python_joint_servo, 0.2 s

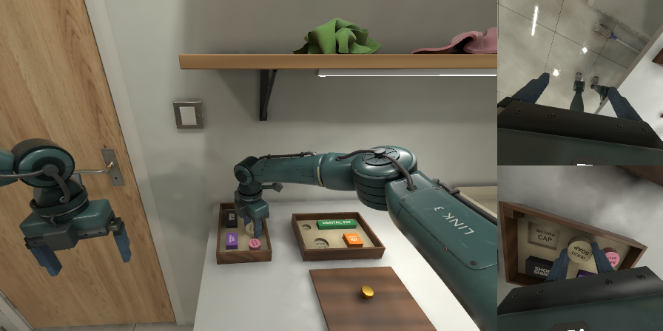R joints 93 17 -114 59 101 -72 111, 594 -151 35, 4 -6 -100, -94 -34 -1, 43. L joints 122 40 -125 103 -68 73 -128, 457 202 162, -1 0 -100, 0 -100 0, 110. Torso joints 403. Base. Camera 118 -22 509, 86 -21 -46, -24 -97 0
right.servo_j([1.619, 0.299, -1.997, 1.033, 1.755, -1.257, 1.929])
right.gripper.move(0.043)
left.servo_j([2.136, 0.705, -2.187, 1.795, -1.186, 1.281, -2.242])
left.gripper.move(0.110)
torso.move(0.403)
base.move(0.000, 0.000, 0.000)

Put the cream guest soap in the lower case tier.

right.servo_j([1.591, 0.328, -1.961, 1.010, 1.790, -1.242, 1.870])
right.gripper.move(0.040)
